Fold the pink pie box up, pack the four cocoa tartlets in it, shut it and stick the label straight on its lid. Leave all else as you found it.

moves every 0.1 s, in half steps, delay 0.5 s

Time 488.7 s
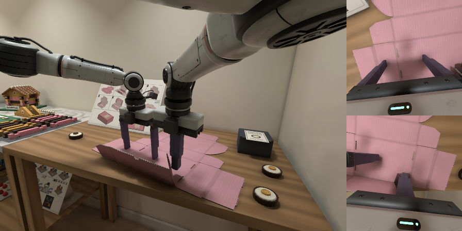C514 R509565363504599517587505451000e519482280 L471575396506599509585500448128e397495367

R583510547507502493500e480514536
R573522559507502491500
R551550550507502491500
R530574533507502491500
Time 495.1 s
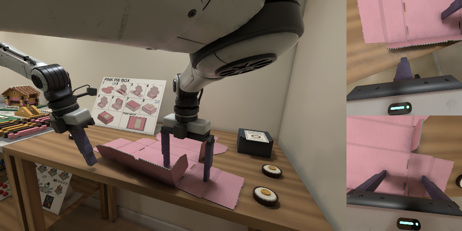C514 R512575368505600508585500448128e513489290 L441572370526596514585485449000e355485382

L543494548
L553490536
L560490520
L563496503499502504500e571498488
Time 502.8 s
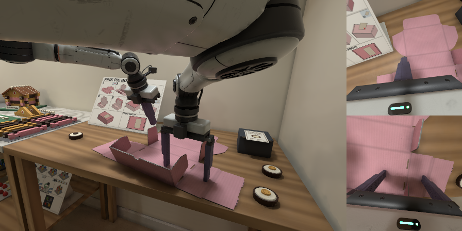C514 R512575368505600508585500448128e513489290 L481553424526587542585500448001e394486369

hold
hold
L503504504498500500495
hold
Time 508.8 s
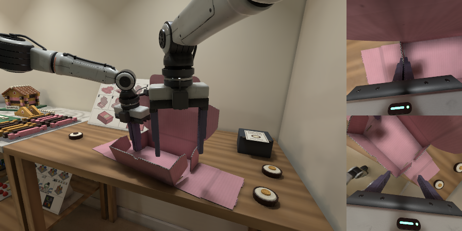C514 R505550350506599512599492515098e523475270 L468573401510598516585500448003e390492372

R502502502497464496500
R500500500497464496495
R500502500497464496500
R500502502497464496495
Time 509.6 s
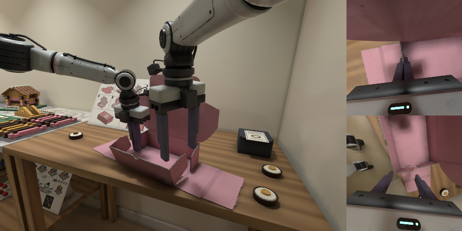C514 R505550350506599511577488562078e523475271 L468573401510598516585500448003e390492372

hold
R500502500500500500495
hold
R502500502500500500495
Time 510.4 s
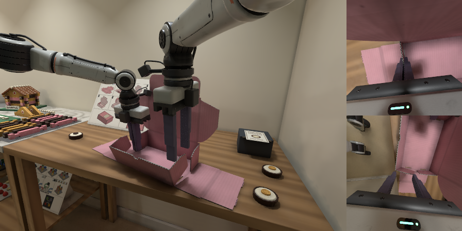C514 R505550350506599511551488585058e523477271 L468573401510598516585500448003e390492372

R500502502
R500502500500500500495
hold
R502504502 L497510496498500502490
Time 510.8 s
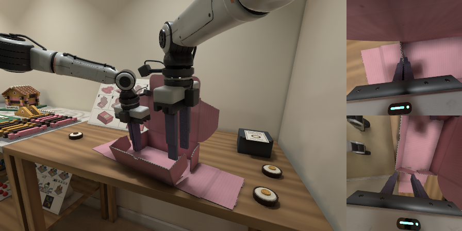C514 R505550350506599511551488585048e523477271 L468573401510598516585500448003e390492372

R503514508
R507516517500502500500e494502513
R518508533e487500529
R526500544500500500497e484504535
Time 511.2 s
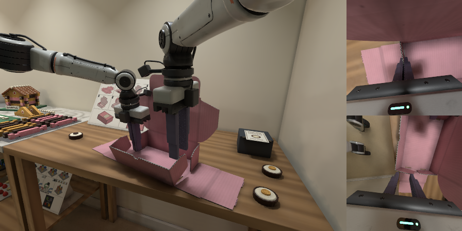C514 R505550350506599511552487585038e523477271 L468573401510598516585500448003e390492372

R528506544500500500497e483508533
R525512538500500500497
R520516533500500500497
R519518529
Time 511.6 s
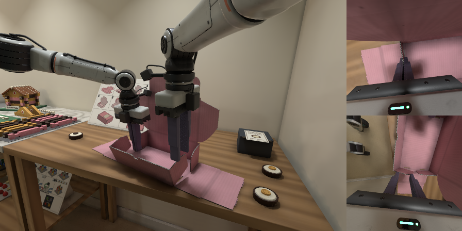C514 R507553353506599511553488584038e522477273 L468573401510598516586500448002e390492372

R517520526
R514520522
R512522520
R509522517
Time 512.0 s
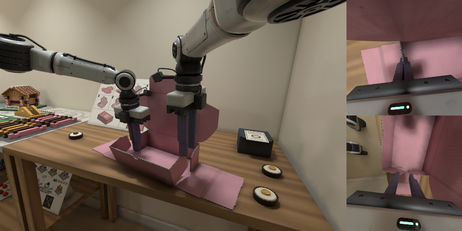C514 R513555363506599510553489584035e518480282 L468573401510598516586500448002e390492372

R506520509
R505520505 L499508496496500503540
R505520503500500500503
R504520501500500500503
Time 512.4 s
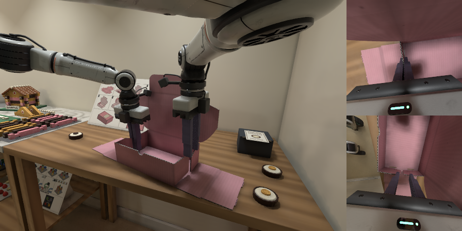C514 R516559368506599510553488584035e515483286 L468573401510598516586500448002e390492372

R504520501498500500503
L500508500498502500500
hold
hold
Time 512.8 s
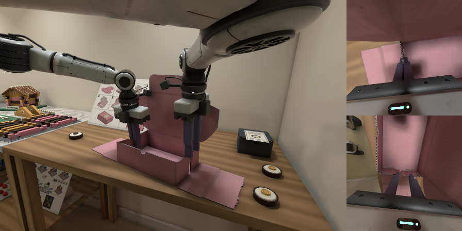C514 R516559369506599511553487584034e514484287 L467573401510598516586500448002e390492372

L502502502
L502498502496500503500
L500492500491500508500
L497490492489502508500
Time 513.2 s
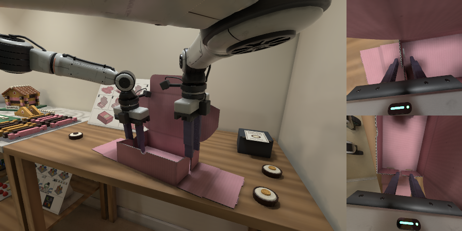C514 R517559369506599511552487584036e515484287 L467574400510598515585500448042e390493372

L491498485
L489504486
hold
hold
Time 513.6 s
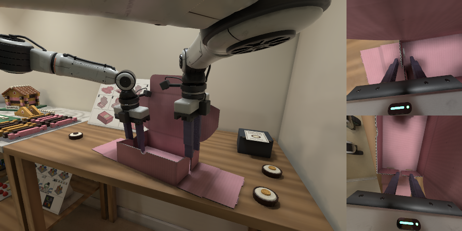C514 R517559369507599511552487584036e515484287 L467573400507599512585500448042e392493371

hold
L502504502498500500500
R502520500
R502512502498500500500 L502510500500498500500
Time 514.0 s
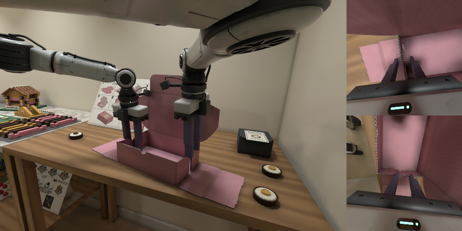C514 R517559369507599511552487584036e515484287 L465573397506599509585500447042e390492372

R503502504500500500500 L502518500500496500500
R503502504 L502516502
hold
R500504500
L500504500
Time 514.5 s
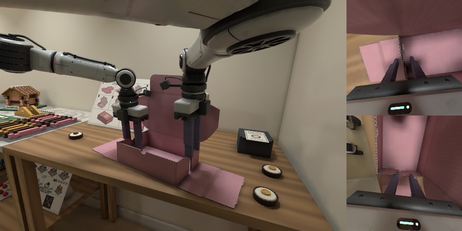C514 R517559369507599511552487584036e515484287 L465573397506599509585500447042e390493372

hold
hold
R500508500504500497491
R500510500509500494500
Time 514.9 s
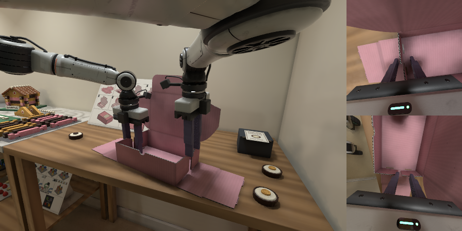C514 R517559370507599512552486584037e515484287 L465575397506599509586500449042e390494372

R502512498
hold
hold
R500508498
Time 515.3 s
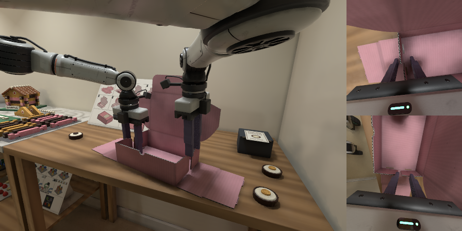C514 R517558370507599512552486584037e515484287 L465575397506599509586500449042e390494372

hold
hold
hold
hold
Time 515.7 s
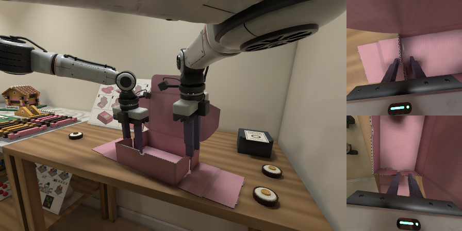C514 R517559370509598516552481583028e516484285 L465575397506599509586500449042e390494372

R500500498498500500510
R500494498
R499492494494498503500
R496492490489496506500e489492516
R497496494491498506500
R498498498496500503492
R500504500
R500508502
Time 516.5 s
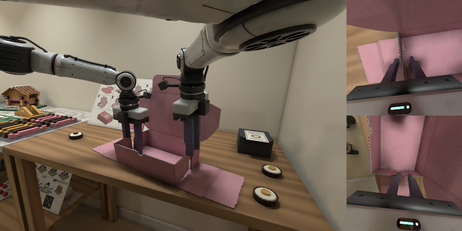C514 R517558370509598516552482583028e516483285 L465575397506599509586500449042e390494372

R500512502
R500516500
R502514500
hold
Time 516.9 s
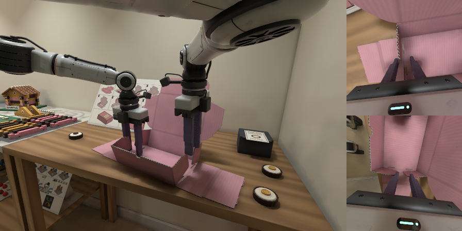C514 R516557369506599511551488585038e515482287 L465575397506599509586500449042e390493372

hold
R502512502 L513476518506500497495
L522454535511500494500
L517462526509500494500
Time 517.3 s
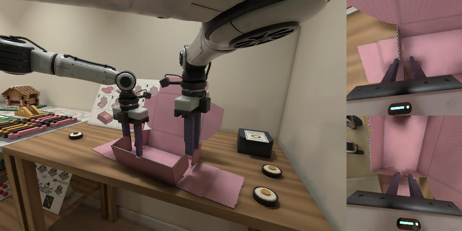C514 R516558369506599511551487585029e515483287 L465575397506599509586500449042e390494372

hold
L501500504500500500495
hold
L502502500500500500495
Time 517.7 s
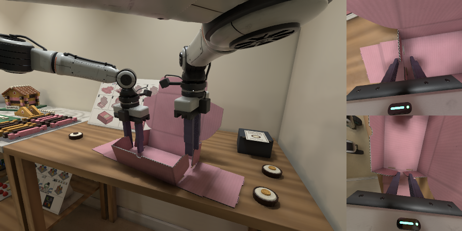C514 R516558369506599511551487585029e515483287 L467570401508599513586500448042e391491371

hold
L500500502500500500495
hold
L500502500500500500495
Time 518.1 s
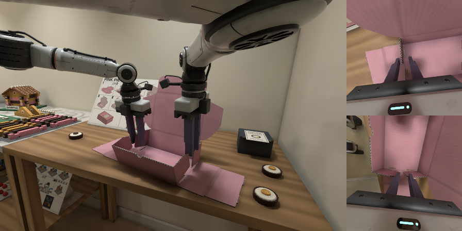C514 R516558369506599511551487585030e515483287 L468568402509599515586500448032e391490371

hold
L500502502500500500495
hold
L502502500500500500497
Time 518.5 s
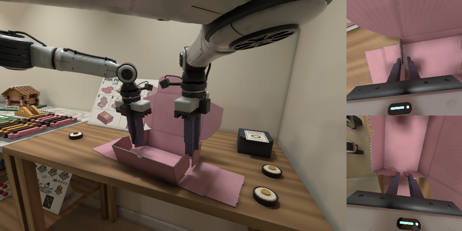C514 R516558369506599511551487585030e515483287 L468568402509598515586500448022e391490371

hold
L502500500500500500497
hold
L500500500500500500497
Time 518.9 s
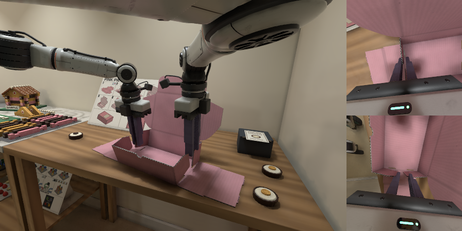C514 R516558369506599511551487585030e515483287 L468568402509598515586500448012e390490372

hold
hold
L502502502498500500505
hold
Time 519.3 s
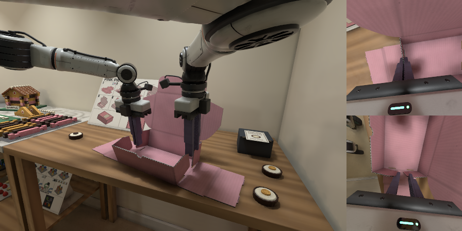C514 R516558369506599511551487585030e515483287 L468568402509598515586500449003e391490371

R502506500498500500506 L500504500500500500500
R502488500 L499516496
R499468496 L497528492
R489468482 L495538495e500510500
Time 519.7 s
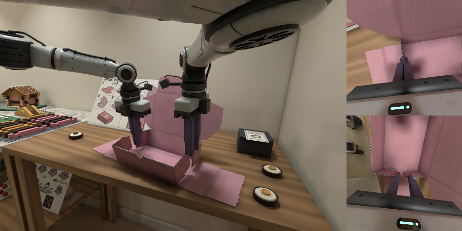C514 R516558369506599511551487585030e515483287 L468568402509598515586500449002e391491371

R480488467 L495544497
R490508477
R500516498 L498518500496500503505
R506518511
